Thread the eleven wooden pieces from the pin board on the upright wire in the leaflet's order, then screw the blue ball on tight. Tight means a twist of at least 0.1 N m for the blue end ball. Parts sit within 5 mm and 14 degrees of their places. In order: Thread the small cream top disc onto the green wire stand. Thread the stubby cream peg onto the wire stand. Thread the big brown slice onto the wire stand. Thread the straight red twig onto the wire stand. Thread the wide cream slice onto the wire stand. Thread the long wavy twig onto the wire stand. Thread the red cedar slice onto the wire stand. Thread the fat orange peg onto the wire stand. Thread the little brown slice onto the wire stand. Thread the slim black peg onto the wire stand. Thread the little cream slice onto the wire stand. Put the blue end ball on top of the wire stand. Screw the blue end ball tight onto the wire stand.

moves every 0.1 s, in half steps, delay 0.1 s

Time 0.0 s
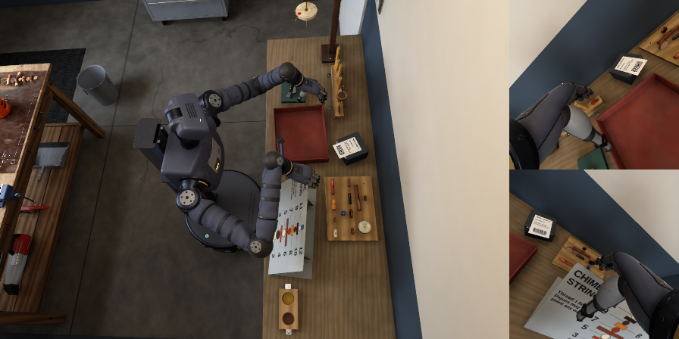C566 R509844382500600500599500489096t515488623i521606624m504606625r487607622l472604602e467823310 L525855481500600500401500511096t515512623i521394624m504394625r487393622l472396602e464868518

hold
R500496500 L500496500
R500488500e500490500 L500488500e500490500
R500478500e500478500 L500478500e498478499
R498470499e500468500 L498470499e497468501
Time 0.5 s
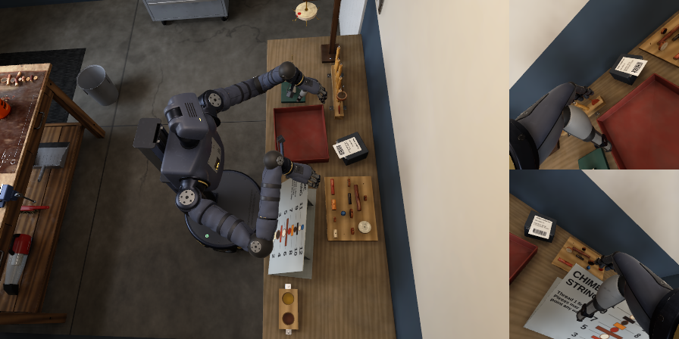C566 R509841382500600500599500489096t515488623i521606624m504606625r487607622l472604602e467820310 L525852481500600500401500511096t515512623i521394624m504394625r487393622l472396602e464866517

R497462501e500460500 L498462499e500462500
R500452500e499454502 L500452500e504454500
R500448500e501454503 L500448500e504452500
R500452500e500456500 L500452500e503456499
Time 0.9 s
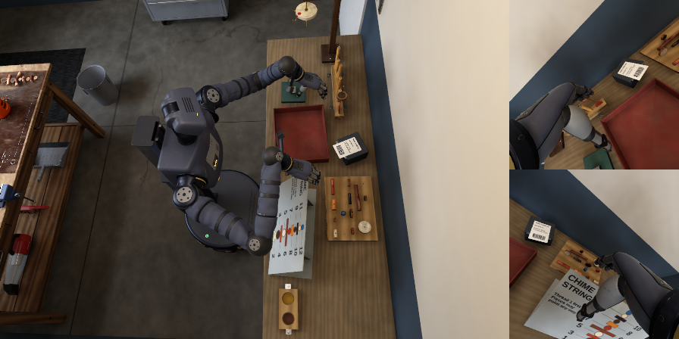C566 R509831382500600500599500489096t515488623i521606624m504606625r487607622l472604602e467811310 L525842481500600500401500511096t515512623i521394624m504394625r487393622l472396602e465856517

R500456500e500456500 L500454500e503456499
R500460500e500460500 L500460500e499460502
R500460500e500462500 L500460500e499462502
R500462500e500462500 L500462500e500462500
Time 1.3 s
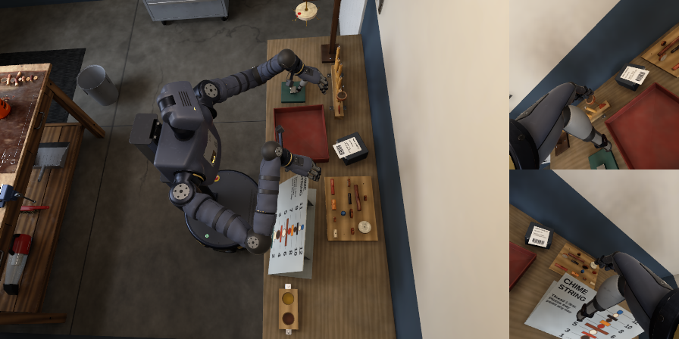C566 R509821382500600500599500489096t515488623i521606624m504606625r487607622l472604602e467801311 L525832481500600500401500511096t515512623i521394624m504394625r487393622l472396602e465847517

R498464499e500462500 L500464500e498464499
R498462499e500462500 L500462500e498462499
R500458500e500458500 L498458499e500458500
R500458500e500458500 L498458499e500458500
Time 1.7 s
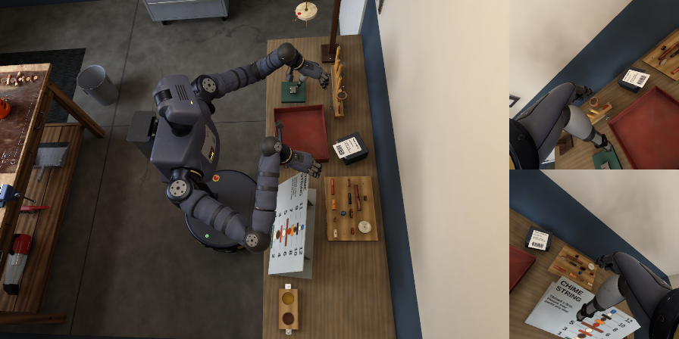C566 R509812382500600500599500489096t515488623i521606624m504606625r487607622l472604602e467793310 L525824481500600500401500511096t515512623i521394624m504394625r487393622l472396602e465838517

R500460500e500460500 L500458500e500458500
R500458500e500458500 L500456500e500458500
R500456500e500456500 L500456500e500458500
R500458500e500458500 L500458500e500458500
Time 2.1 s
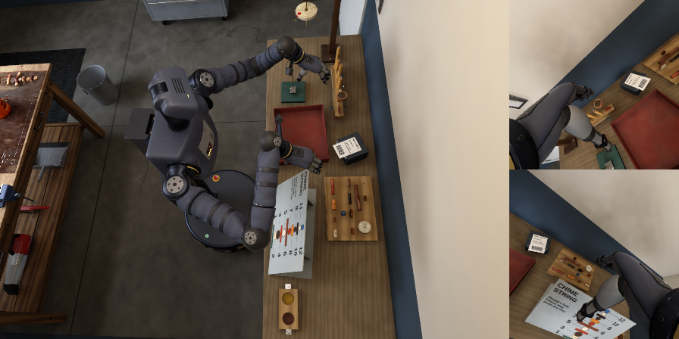C566 R509803382500600500599500489096t515488623i521606624m504606625r487607622l472604602e467783311 L525814481500600500401500511096t515512623i521394624m504394625r487393622l472396602e465828517

R498460499e500460500 L500460500e500460500
R498462499e500462500 L500462500e497462501
R500464500e499462497 L500464500e497462501
R500468500e499464497 L500468500e495466502
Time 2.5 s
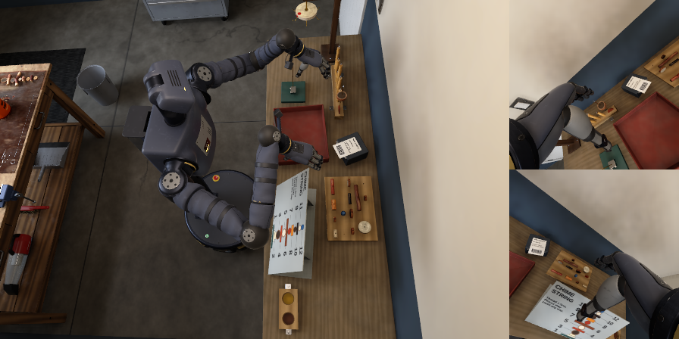C566 R509794382500600500599500489096t515488623i521606624m504606625r487607622l472604602e467774310 L525805481500600500401500511096t515512623i521394624m504394625r487393622l472396602e465819517

R500476500e499472497 L498476499e493474502
R500488500 L498488499
L500498500
hold
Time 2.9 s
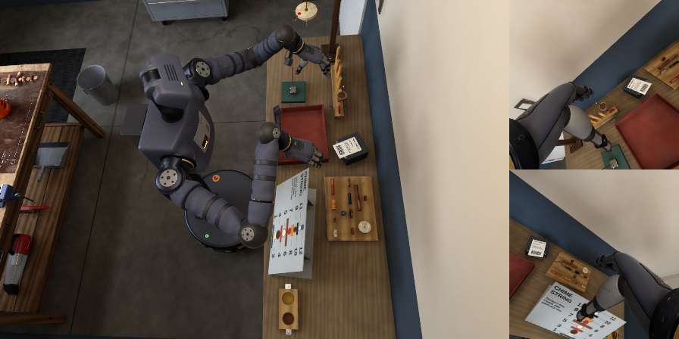C566 R509791382500600500599500489096t515488623i521606624m504606625r487607622l472604602e467771310 L525802481500600500401500511096t515512623i521394624m504394625r487393622l472396602e464816518

hold
hold
hold
E493500
E473499
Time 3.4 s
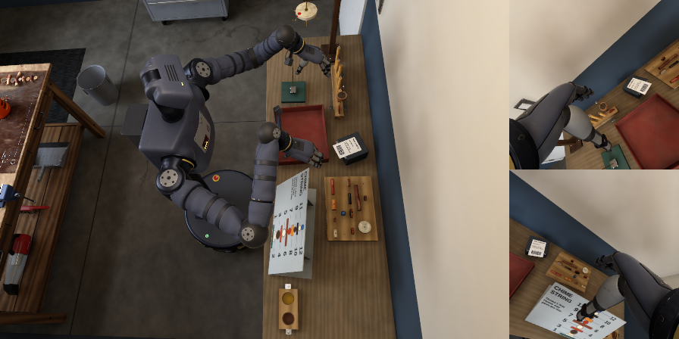C566 R509791382500600500599500489096t515488623i521606624m504606625r487607622l472604602e467771310 L525802481500600500401500511096t515512623i521394624m504394625r487393622l472396602e464816518

E442499
E409498
E381498
E362497
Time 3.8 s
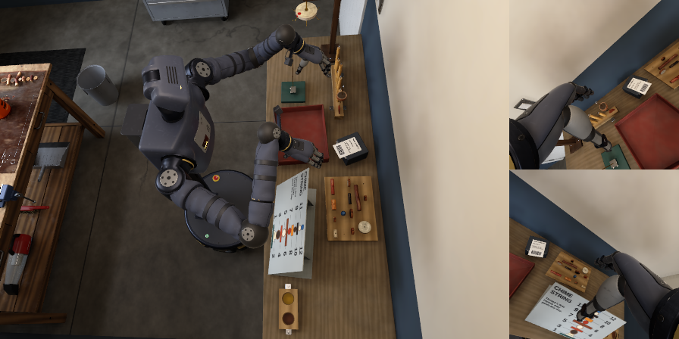C566 R509791382500600500599500489096t515488623i521606624m504606625r487607622l472604602e467771310 L525802481500600500401500511096t515512623i521394624m504394625r487393622l472396602e464816518

E354497
E358497
E373497
E399498
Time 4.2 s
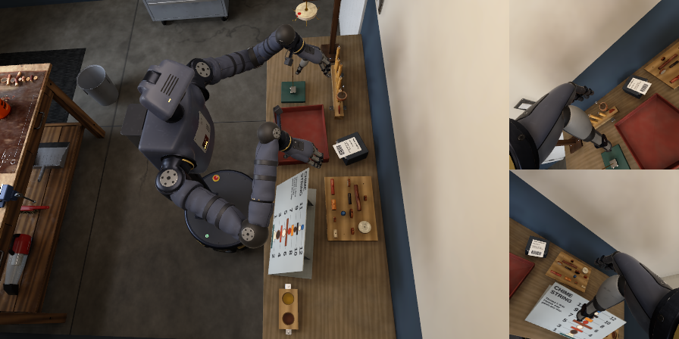C566 R509791382500600500599500489096t515488623i521606624m504606625r487607622l472604602e467771310 L525802481500600500401500511096t515512623i521394624m504394625r487393622l472396602e464816518

E432499
hold
hold
hold
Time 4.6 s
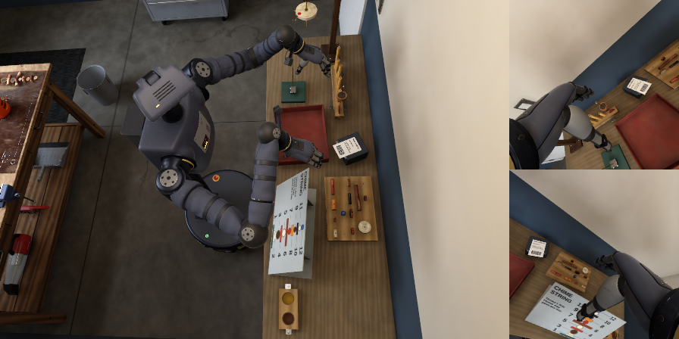C566 R509791382500600500599500489096t515488623i521606624m504606625r487607622l472604602e467771310 L525802481500600500401500511096t515512623i521394624m504394625r487393622l472396602e464816518

hold
hold
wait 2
B500500498
B500500491
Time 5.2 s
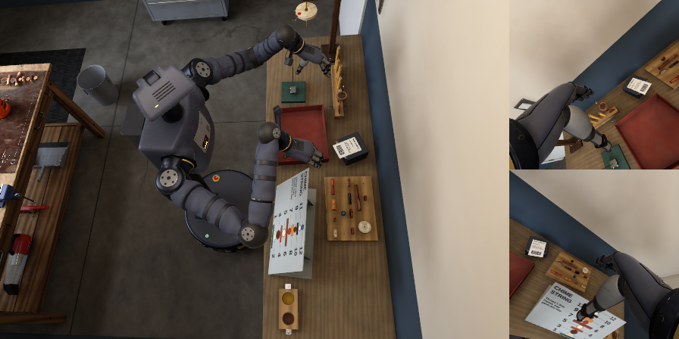C566 R509791382500600500599500489096t515488623i521606624m504606625r487607622l472604602e467771310 L525802481500600500401500511096t515512623i521394624m504394625r487393622l472396602e464816517

B500500482
B500500472
R500500494 B500500463
L501498496 B500500455
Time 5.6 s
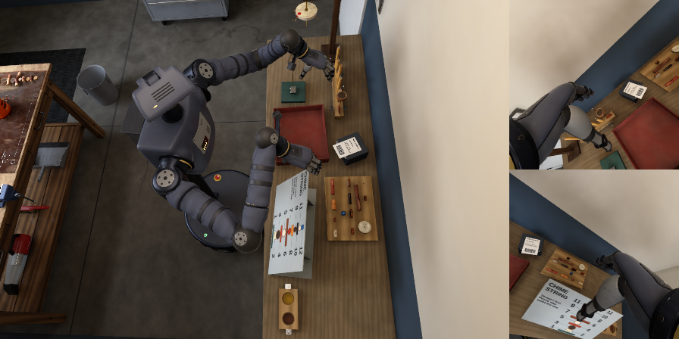C566 R506791372500600500598500481096t515488623i521606624m504606625r487607622l472604602e458771304 L530802470500600500402500519096t515512623i521394624m504394625r487393622l472396602e472816511

B500500448
B500500441
R498498499 L498500499 B500500435
B500500430
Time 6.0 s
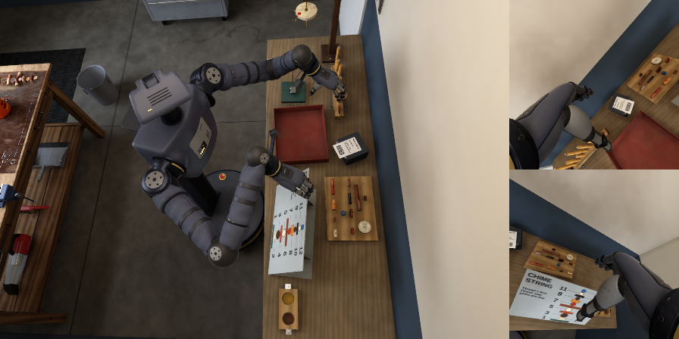C566 R497791351500600500593500464096t515488623i521606624m504606625r487607622l472604602e438771293 L538802443500600500407500536096t515512623i521394624m504394625r487393622l472396602e488816494

R496500498 L497498496 B500500426
B500500423
B500500421
L500500500 B500500421
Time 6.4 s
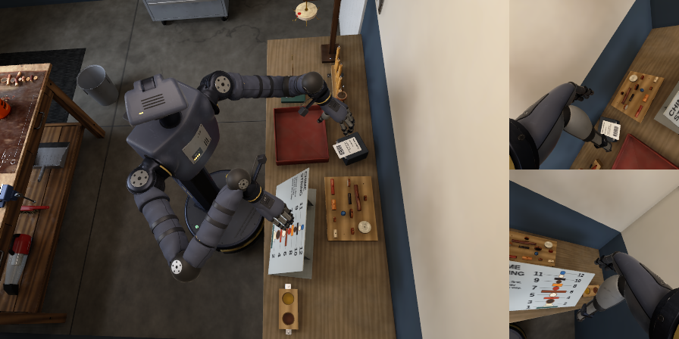C566 R479791327500600500582500443096t515488623i521606624m504606625r487607622l472604602e407771285 L540802407500600500418500557096t515512623i521394624m504394625r487393622l472396602e505816468

B500500421
B500500423
B500500426
B500500430
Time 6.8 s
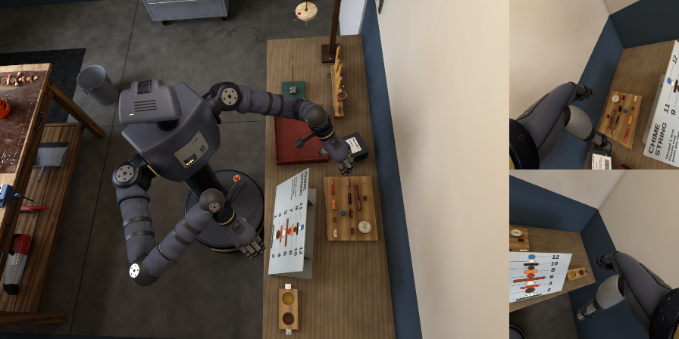C566 R455791308500600500566500425096t515488623i521606624m504606625r487607622l472604602e376771283 L534802371500600500434500575096t515512623i521394624m504394625r487393622l472396602e514816439

B500500434
B500500441
B500500448
L501500504 B500500455
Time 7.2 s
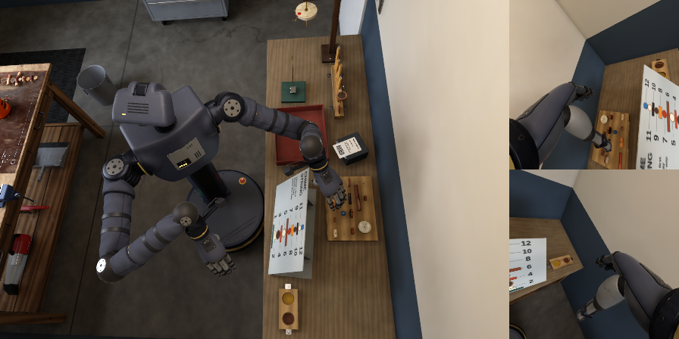C566 R434791297500600500551500414096t515488623i521606624m504606625r487607622l472604602e352771288 L523802344500600500449500586096t515512623i521394624m504394625r487393622l472396602e516816415

R502498502 B500500463
B500500472
R502500501 B500500482
L503500503 B500500491
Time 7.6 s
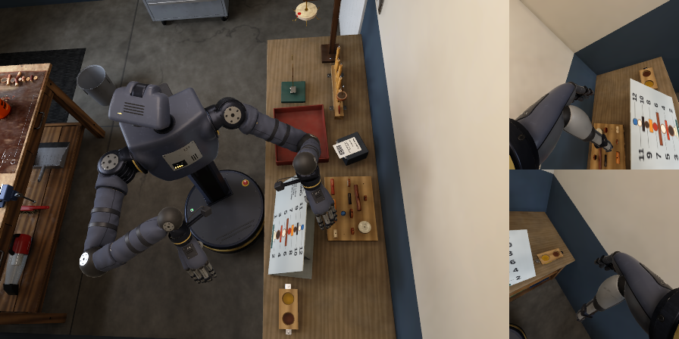C566 R424791293500600500543500410096t515488623i521606624m504606625r487607622l472604602e341771292 L516802332500600500457500590096t515512623i521394624m504394625r487393622l472396602e516816403

R503500503
hold
hold
hold
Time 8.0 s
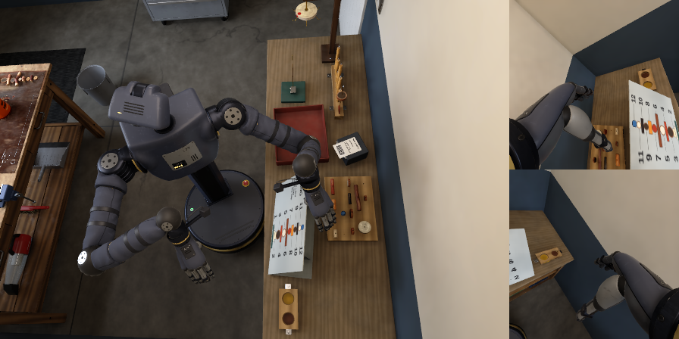C566 R424791294500600500542500409096t515488623i521606624m504606625r487607622l472604602e341771292 L517802332500600500458500591096t515512623i521394624m504394625r487393622l472396602e516816403

hold
E506500
E522501
E547502
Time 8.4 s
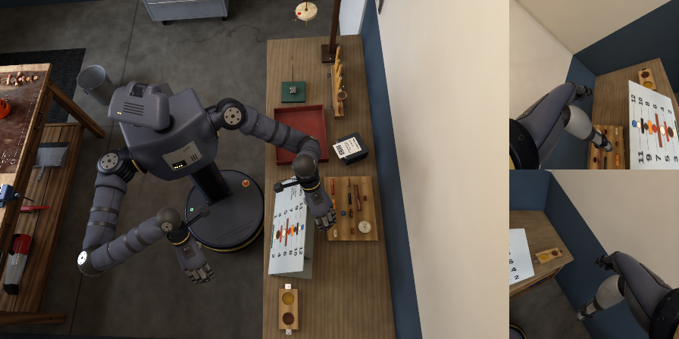C566 R424791294500600500542500409096t515488623i521606624m504606625r487607622l472604602e341770292 L516802332500600500458500591096t515512623i521394624m504394625r487393622l472396602e516816403

E574504
E600505
E623506
E642507
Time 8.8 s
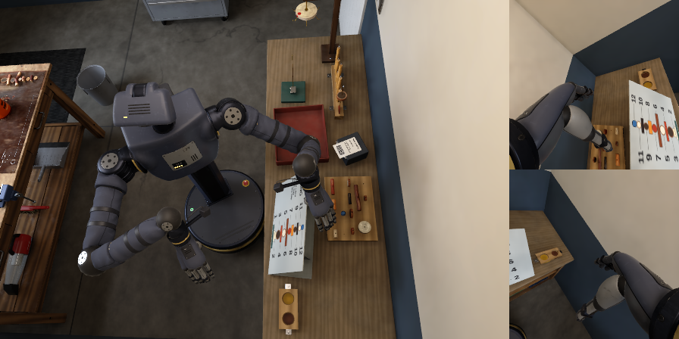C566 R424791294500600500542500409096t515488623i521606624m504606625r487607622l472604602e341770292 L517802332500600500458500591096t515512623i521394624m504394625r487393622l472396602e516816403

E657508
E666508
E670508
E667508
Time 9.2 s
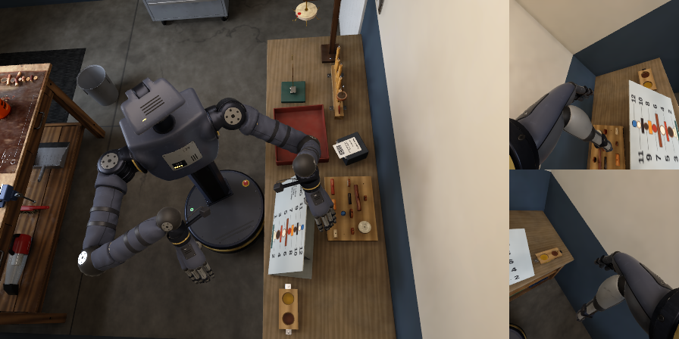C566 R424791294500600500542500409096t515488623i521606624m504606625r487607622l472604602e341770292 L517802332500600500458500591096t515512623i521394624m504394625r487393622l472396602e516816403

E659508
E646508
E628507
E605505
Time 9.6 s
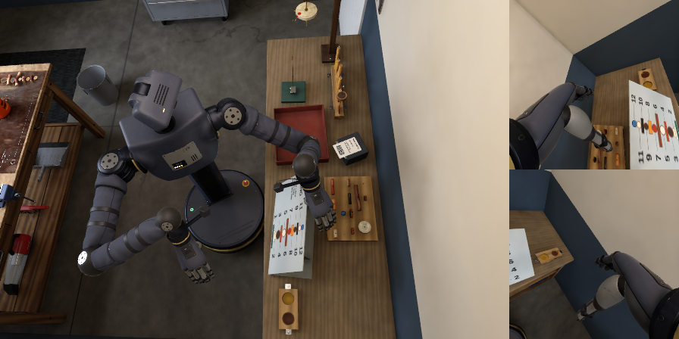C566 R424791294500600500542500409096t515488623i521606624m504606625r487607622l472604602e341770292 L517802332500600500458500591096t515512623i521394624m504394625r487393622l472396602e516816403

E579504
E550502
hold
hold
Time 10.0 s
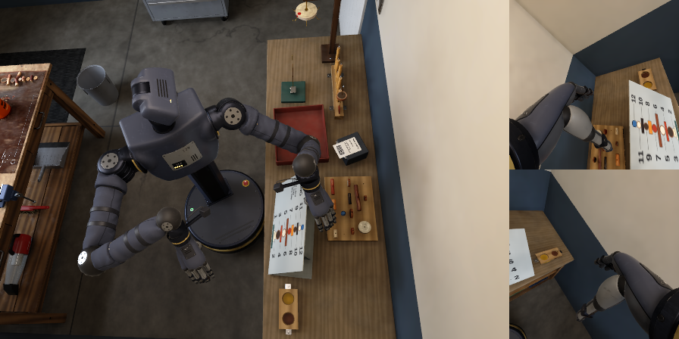C566 R424791294500600500542500409096t515488623i521606624m504606625r487607622l472604602e341770292 L517802332500600500458500591096t515512623i521394624m504394625r487393622l472396602e516816403

hold
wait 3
Lt500499500i500501500m500501500r500501500
L500508502501494502500t500491501i500509501m500509500r500509500l500507504
L499516504503486505500t500487501i500514501m500512500r500512500l500509505e505496512
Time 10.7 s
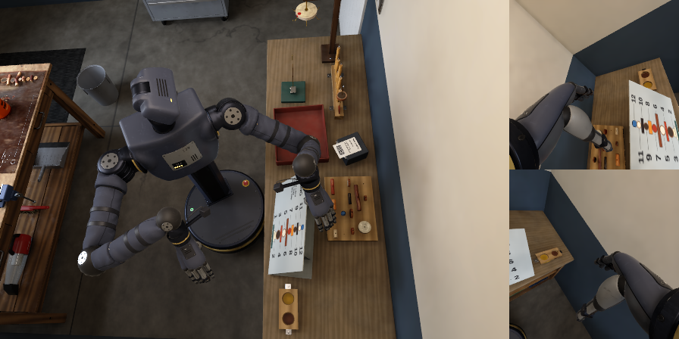C566 R424791294500600500542500409096t515488623i521606624m504606625r487607622l472604602e341770292 L517802332500600500457500590096t515511623i521396625m504395625r487394622l472396602e516816403

L499526506506478508500t500485501i500513501m500512500r500512500l501509504e509492521
L500534508508470510500t500487500i500512500m500512500r500512500l501510504e511490523
L502538511510468511500t500488500i500511500m500512500r500512500l500508502e512486526
L502538511509468513500t500487500i500510500m500512500r500512500l500514501e514482528
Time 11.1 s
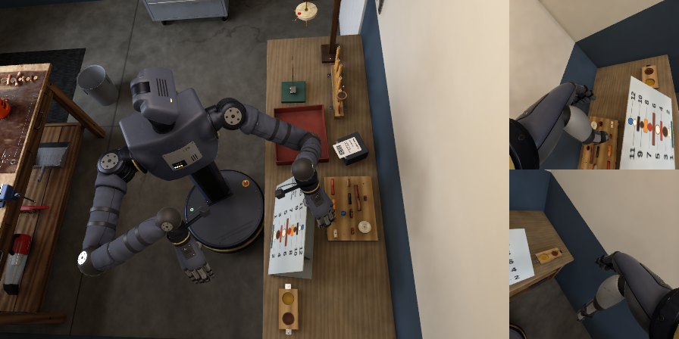C566 R424791294500600500542500409096t515488623i521606624m504606625r487607622l472604602e341771292 L516809334493600505441492580065t515493624i521414626m504412625r488411622l473409609e518814408

L500538510509466513500t500499500i500501500m500504500r500506500l500507500e514478526
L500538510510466511500t500490499i500505500m500502500r500505500l500505500e515478524
L500538510510468511500t500499500m500503500r500503500l500503500e513478522
L500538510509468513500t500497500i500505500m500505500r500504500e512478519
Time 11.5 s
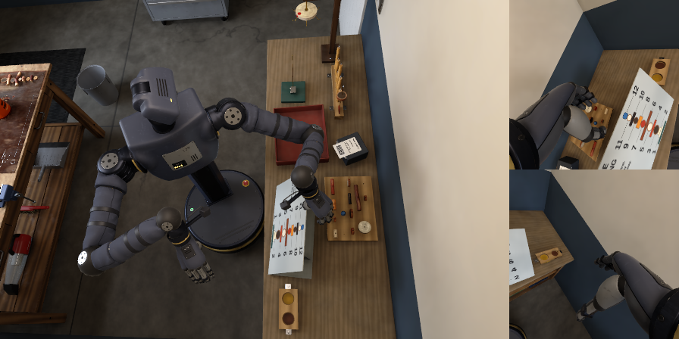C566 R424791294500600500542500409096t515488623i521606624m504606625r487607622l472604602e341770292 L516818336482598509424480562047t515482624i521421626m504419625r488421622l472420609e521809413

L500538510507468512500t500499500m500501500e510478517
L502538511508468510500t501482497i500510498m500504499e509478513
L502534509510466511500t500499500i500501500m500501500e507482504
L500534508510468511500i500497500m500502500e504490501
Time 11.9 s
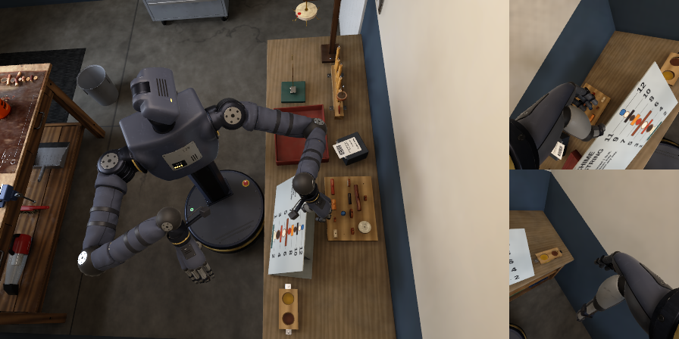C566 R424791294500600500542500409096t515488623i521606624m504606625r487607622l472604602e341771292 L516826339471595510413470539032t516473623i521430625m504424625r488424622l472422609e523805416

L500534508508476510500t499509501e504488507
L501532506504482507500i500498500e505486512
L499530504501490502500e504490511
L499526504e502496511
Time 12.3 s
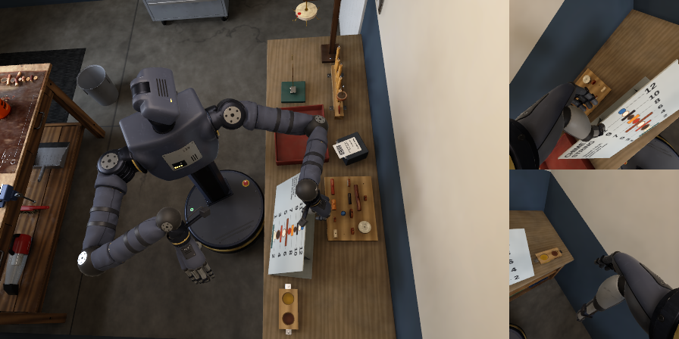C566 R424791294500600500542500409096t515488623i521606624m504606625r487607622l472604602e341770292 L515834340464593509410463522042t515481624i521425625m504425625r488424622l472422609e524802418

L500518502e502496509
L500512500e501500504
L500504500
hold
